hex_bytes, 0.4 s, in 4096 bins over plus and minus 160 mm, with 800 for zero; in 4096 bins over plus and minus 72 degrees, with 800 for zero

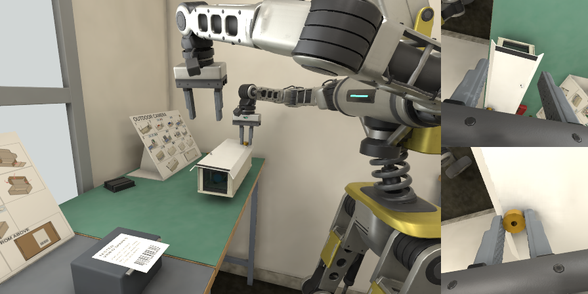R 112 204 965, 0 100 1, -94 0 34, 25. L -37 54 580, 9 95 30, -96 0 29, 60. Base. Camera 368, 0 23 97, 100 -2 0

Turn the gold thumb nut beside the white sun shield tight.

8077FE8037FC7F9DA8D9E80080080080080080074A800800800
